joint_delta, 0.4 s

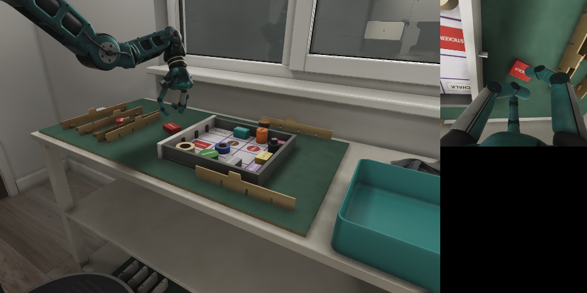R joints 4 39 62 -34 -111 -85, 550 -74 91, -3 12 -99, 35 93 10, 40, tips 0 22 126, 27 16 152, -28 16 152. Torso joints 685. Base. Camera -162 -692 407, 77 47 -43, 53 -85 1

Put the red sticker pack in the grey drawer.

R483501489513510517508t500501498i505503500m495503500 B500500500
